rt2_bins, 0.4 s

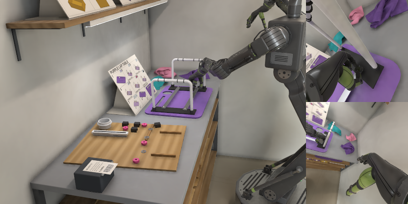R 353 -346 410, -1 0 -100, 100 -1 -1, 96, tips 15 -12 123, 21 106 124, 4 106 125, -13 107 122, -28 104 102. L 614 -24 26, 0 0 -100, -99 15 0, 9, tips 18 -30 107, 18 -63 108, 6 -45 65, -10 -42 57, -22 -41 52. Base. Camera -487 1720 742, 61 -71 -36, -77 -64 -5

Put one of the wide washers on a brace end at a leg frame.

0 128 128 128 128 128 128 0 128 128 128 128 128 128 128 128 128 128 128 128 128 128 128 128 128 127 128 128 128 255 128 128 128 128 128 128 128 128 128 128 128 128 128 128 128 128 128 128
